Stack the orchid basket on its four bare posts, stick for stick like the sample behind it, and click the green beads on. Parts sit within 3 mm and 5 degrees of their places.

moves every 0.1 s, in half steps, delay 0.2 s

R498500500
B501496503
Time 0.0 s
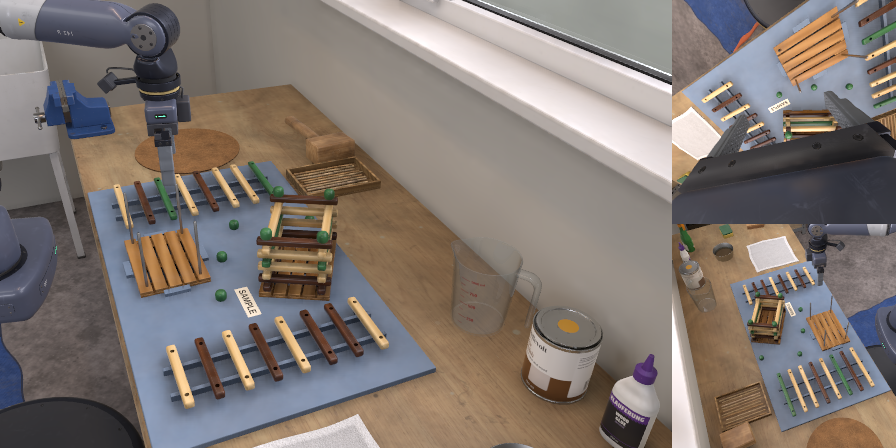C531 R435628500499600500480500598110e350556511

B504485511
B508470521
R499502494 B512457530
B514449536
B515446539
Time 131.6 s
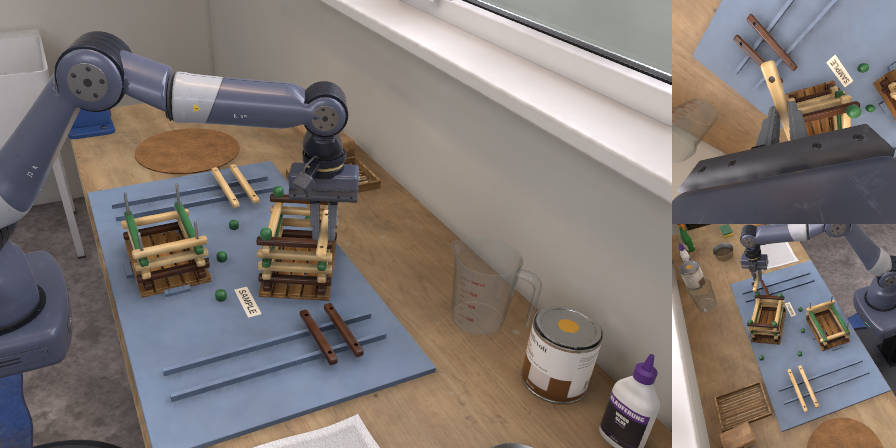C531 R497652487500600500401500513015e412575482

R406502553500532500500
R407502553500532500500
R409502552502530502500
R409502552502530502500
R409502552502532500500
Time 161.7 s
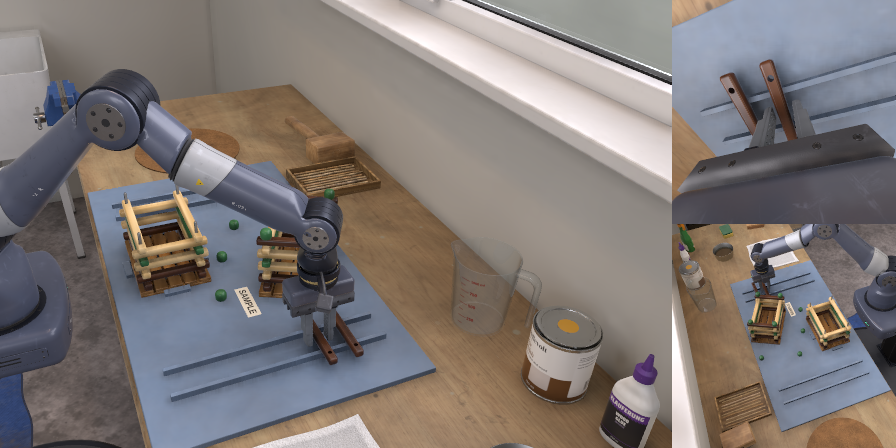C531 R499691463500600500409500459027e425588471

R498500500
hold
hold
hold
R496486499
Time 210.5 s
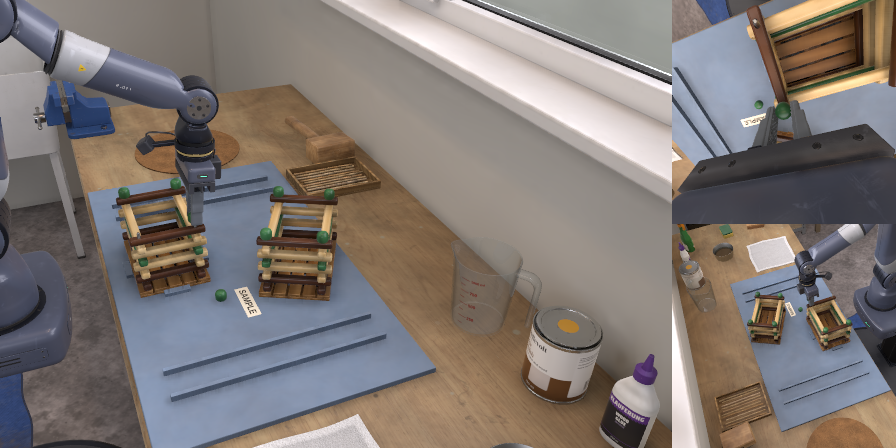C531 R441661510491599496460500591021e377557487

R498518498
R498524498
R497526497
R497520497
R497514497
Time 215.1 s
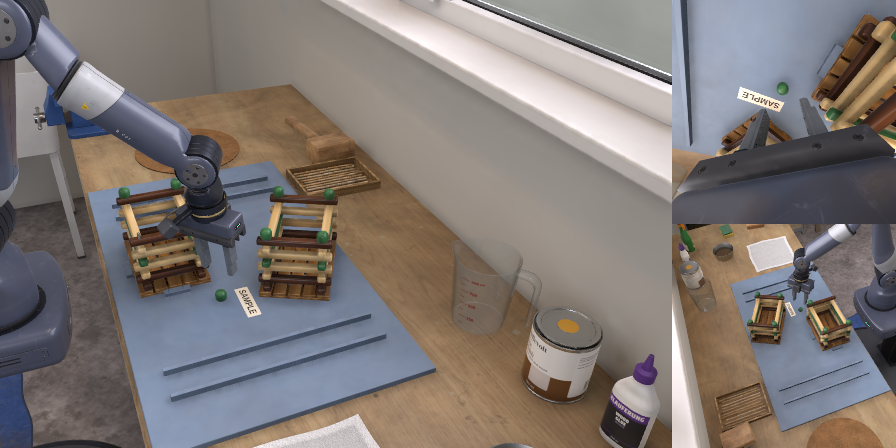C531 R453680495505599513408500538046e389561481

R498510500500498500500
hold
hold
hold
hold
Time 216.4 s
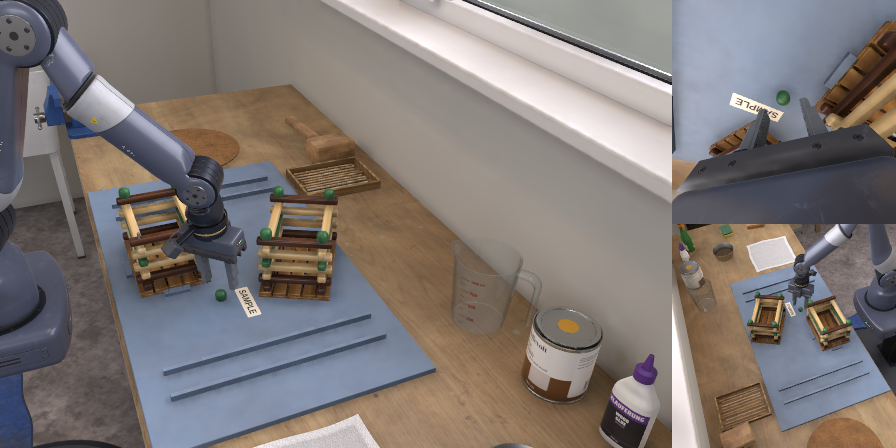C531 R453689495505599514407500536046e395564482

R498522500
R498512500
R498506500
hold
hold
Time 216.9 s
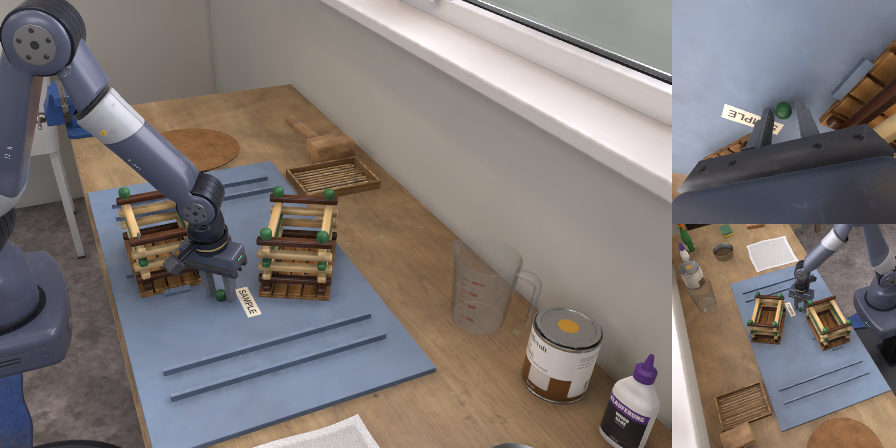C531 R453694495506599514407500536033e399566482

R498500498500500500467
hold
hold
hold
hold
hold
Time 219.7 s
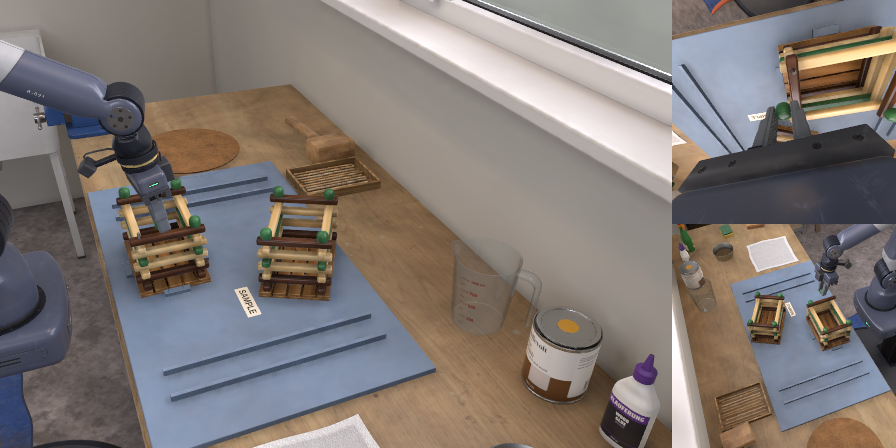C531 R424656500514599506455501589021e345554476

R475508503502506500500
R487506501500502500500
hold
hold
hold
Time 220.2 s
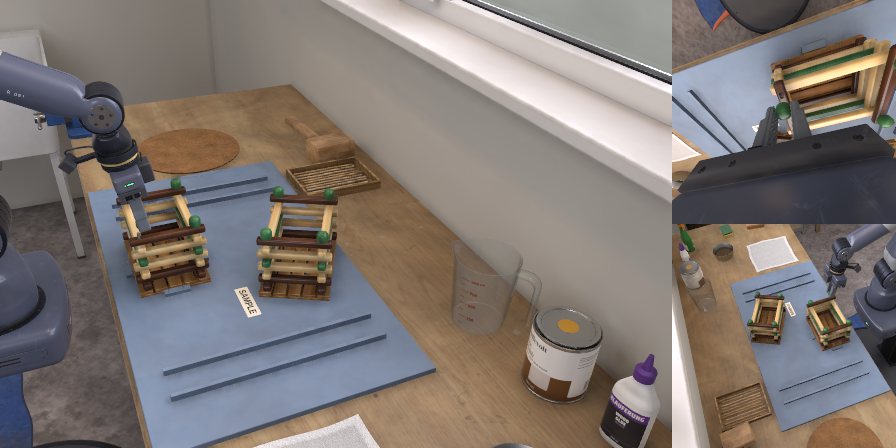C531 R420657501513599506459500591021e341555474

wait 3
R493502496
R487502495
R487504495
R489508495
R493510496
R497510497
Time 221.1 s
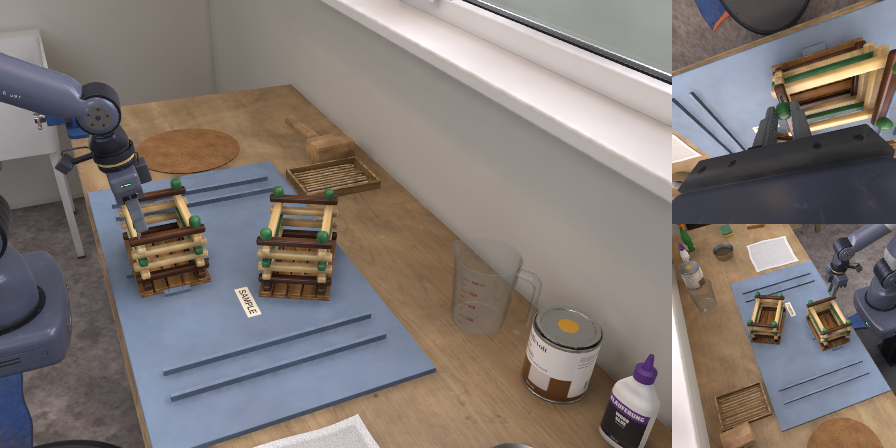C531 R418658500514599506459500591021e340555473

R498514498
R498516500
R498518500
R498518498
R498518498
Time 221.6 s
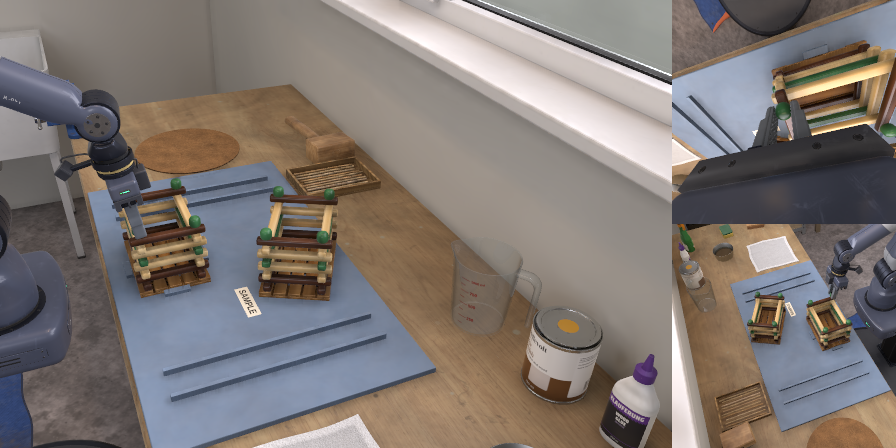C531 R417661500513599506459500591021e342555474

R498524498
R497526497
R497520497
R497514497
hold
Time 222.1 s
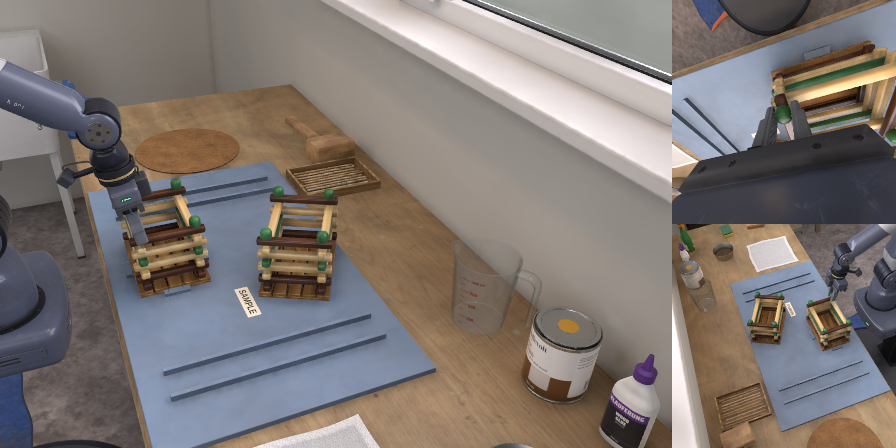C531 R418665500514599506459500591021e344554475

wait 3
R497508497
R497506497
hold
hold
R497500497
R497494497
R498492500
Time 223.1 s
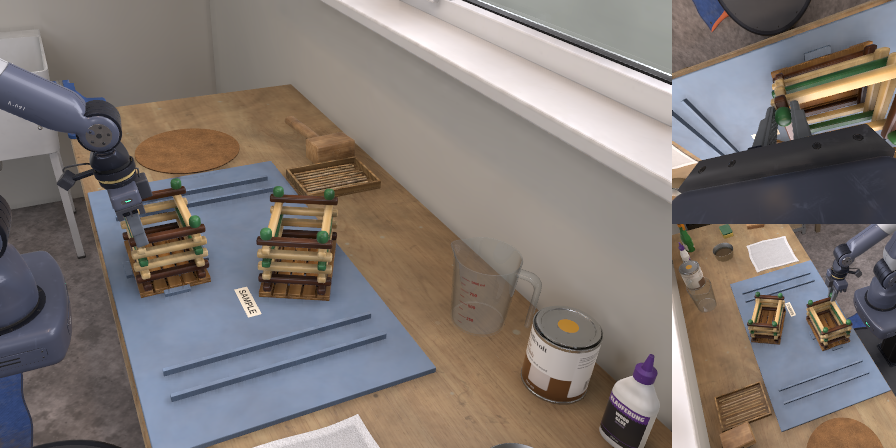C531 R418665500514599506459500591021e344554475

hold
hold
R498500498
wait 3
R498494500
R498488500
R498488498
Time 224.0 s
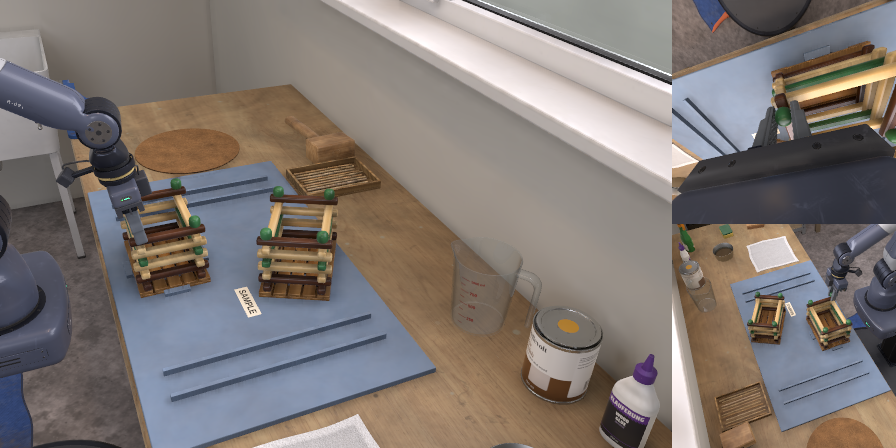C531 R417664500513599506459500591021e343555474

hold
R498506498
R496514499
R496516499
R498516498500500500510
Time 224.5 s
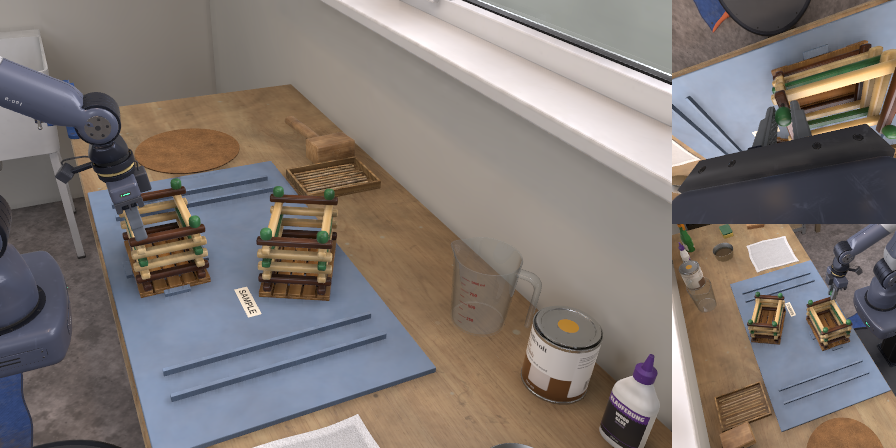C531 R417663500514599506459500591021e343555474

hold
hold
hold
hold
R498486500496500507500
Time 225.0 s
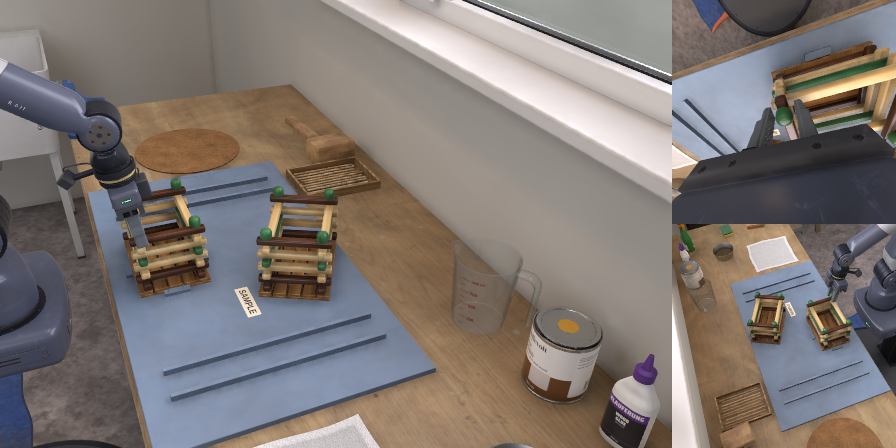C531 R418665500513599506459500591031e344554475

R498470500493500515500
R498464498492500517500
R498468498492500517469
R498480498495500511500
hold
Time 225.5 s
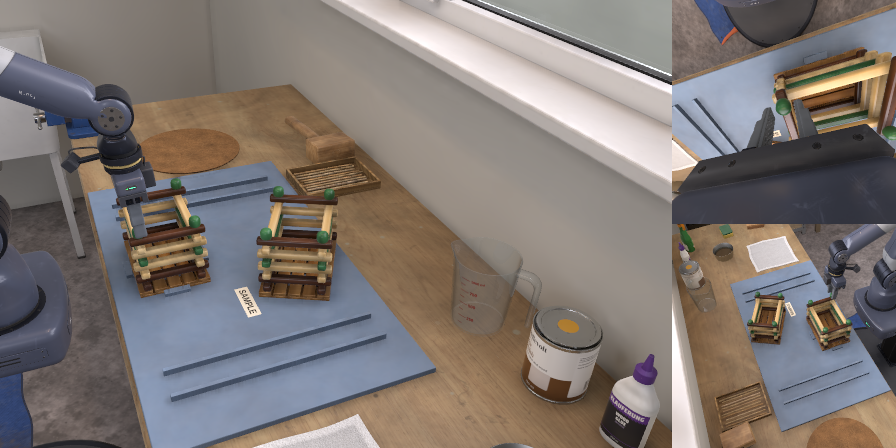C531 R418658500502600501459500591027e346554476

hold
hold
R498508500
R498516500
R498520498
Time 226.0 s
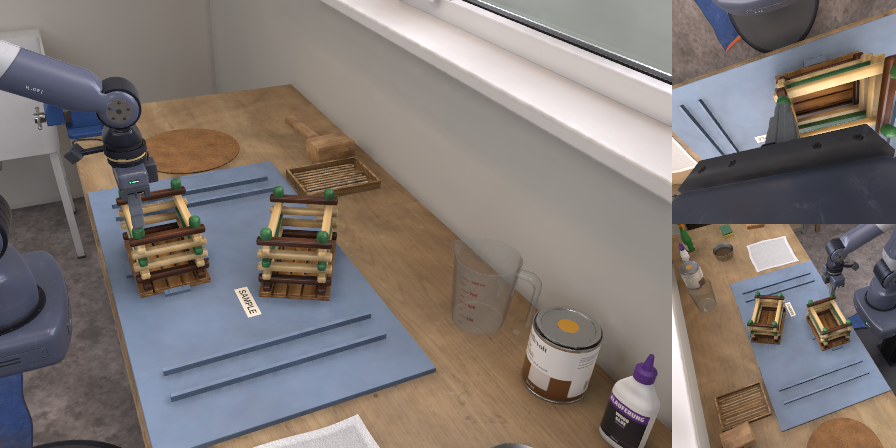C531 R418658500500600500459500591000e347554476

R498526498
R498530498
R498534498
hold
hold
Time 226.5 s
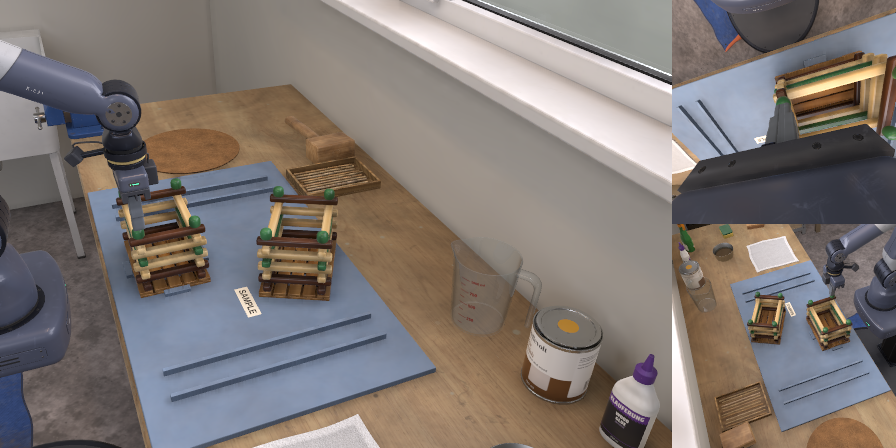C531 R418658500500600500459500591000e348554476

R498524498
R498514498
R498504498
R498496498
R498494498
R497494497500500498531
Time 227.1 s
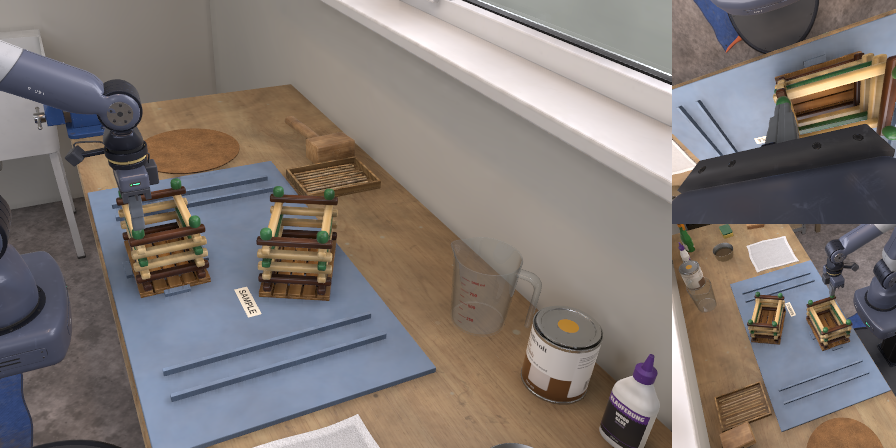C531 R418658500500600500459500591000e348554476

hold
R498498500
R498500500
hold
hold
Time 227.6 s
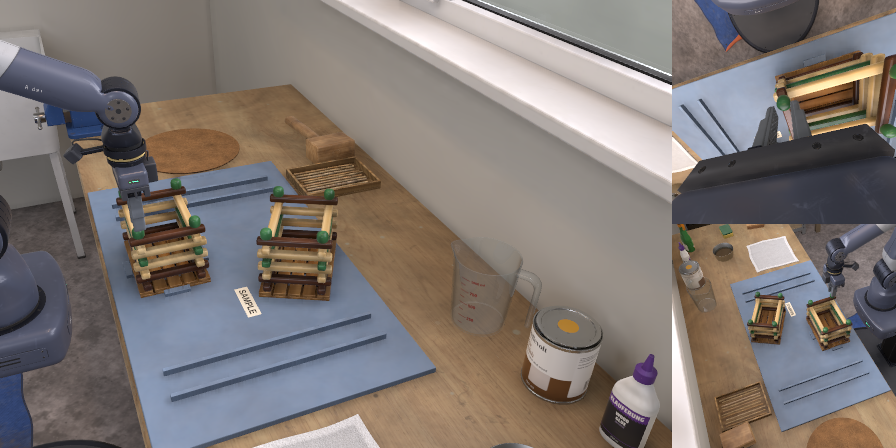C531 R417657500500600500459500591031e347554476

R498504498
R498516498
R498526500
R498526500
R498522498500500500497
R498514498
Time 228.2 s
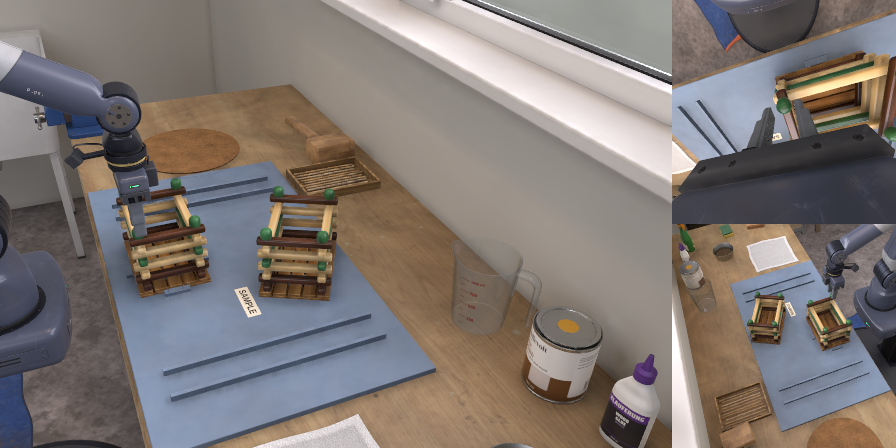C531 R418660500500600500459500591031e349554477

hold
hold
R498502500500500500472
hold
hold
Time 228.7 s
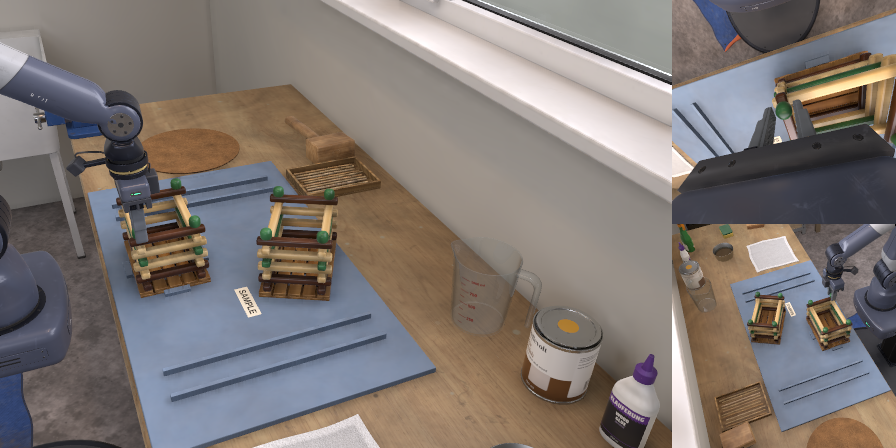C531 R417663500500600500459500591021e351554477

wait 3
R498496498
R498492498
hold
R497494497
hold
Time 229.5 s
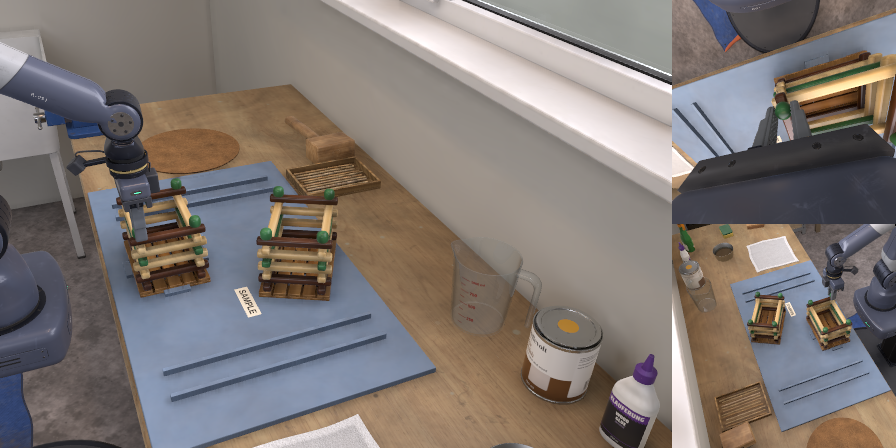C531 R418662500500600500459500591021e350554477

hold
hold
R498500498
R498504498500500500512
R498504498
hold
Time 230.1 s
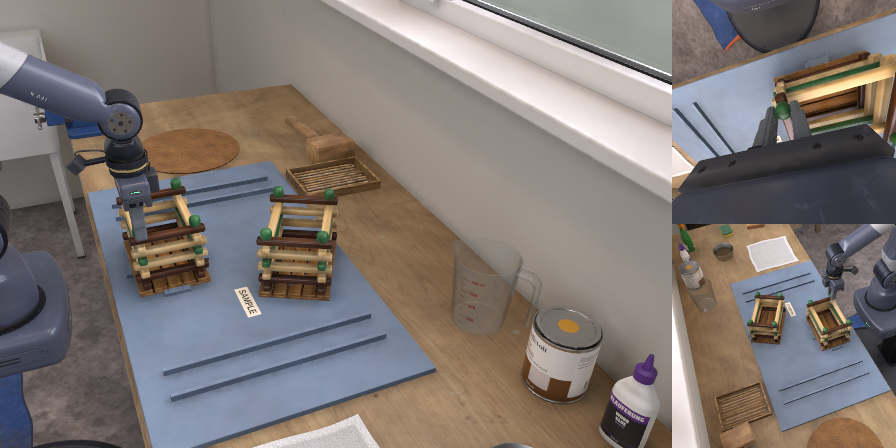C531 R417662500500600500459500591022e350554477

hold
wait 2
R498486498500500500509
R497468497500500500519
R494442499
R492418500500500500518
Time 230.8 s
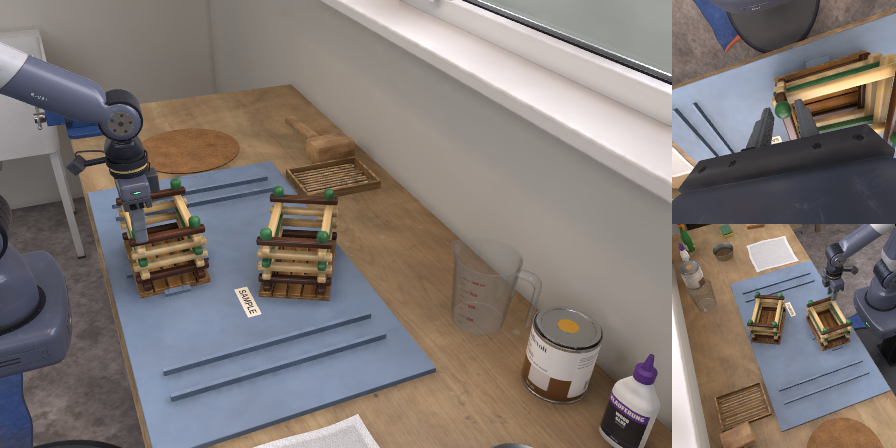C531 R418659500500600500459500591042e348554476

R487402503
R481400504500500500510
R472406508
R464418513
R458446513
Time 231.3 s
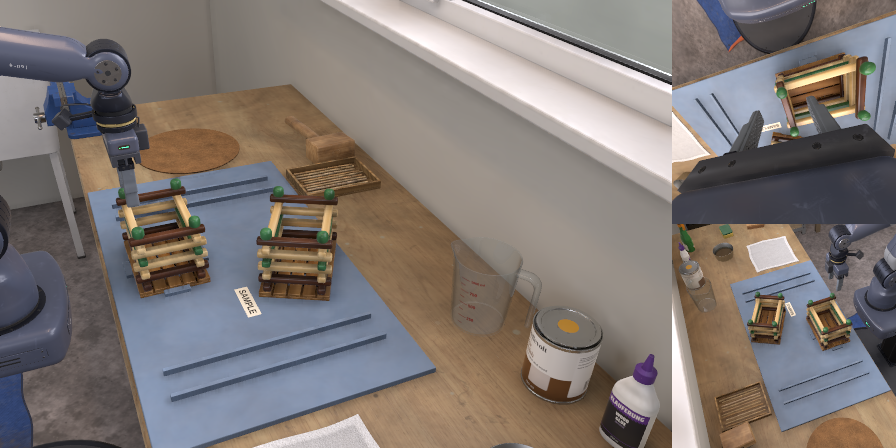C531 R414634501501600500459500591070e334556470

R456472513
R465494511
R478504507
R489506504
R496504499
